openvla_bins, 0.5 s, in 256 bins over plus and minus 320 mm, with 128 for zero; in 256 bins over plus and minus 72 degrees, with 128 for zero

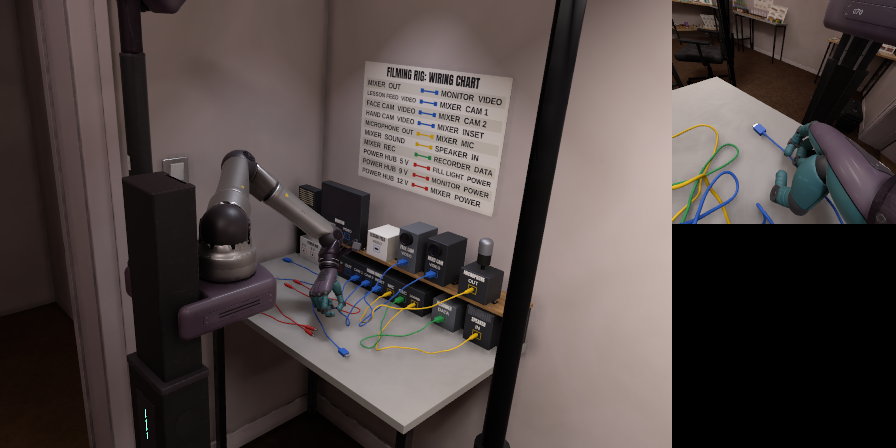R 2 264 1620, 32 94 10, -54 27 -80, 12, tips 17 28 106, 18 66 108, 6 44 74, -10 40 66, -22 39 60. Base. Camera 858, 5 -94 -34

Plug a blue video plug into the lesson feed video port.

129 138 111 127 152 137 31 128 128 128 128 128 128 128 128 128 128 128 128 128 128 128 128 128 128
